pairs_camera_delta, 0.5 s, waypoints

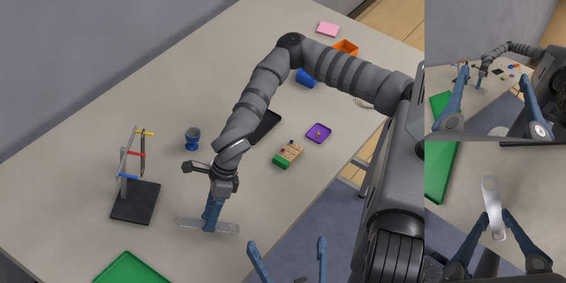R -9 211 1730, -22 81 55, -7 -57 82, 32. L 145 206 1264, -11 -66 74, 99 -4 11, 124. Camera 2233, 8 -70 -71

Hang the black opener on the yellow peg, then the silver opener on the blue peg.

R: position x=-49 y=-78 z=+27 rotation rx=-27.5 ry=-25.2 rz=+7.3 grip=-2 | L: position x=+0 y=+0 z=+0
